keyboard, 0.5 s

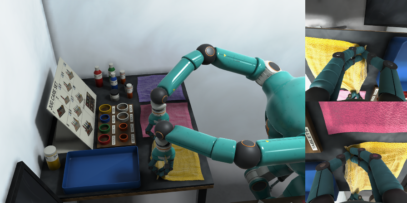R 1 1066 1104, -2 100 -1, 100 2 10, 0, tips 0 -21 143, 12 -6 143, -12 -8 143. L 16 1066 900, -2 100 1, -100 -2 -9, 0, tips 0 21 142, 12 11 141, -12 9 142. Base. Camera 1110, -2 61 79, 100 3 0

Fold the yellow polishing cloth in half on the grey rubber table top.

R> d19 r26 w2 k1 j4 L> d19 r26 w2 k1 j4
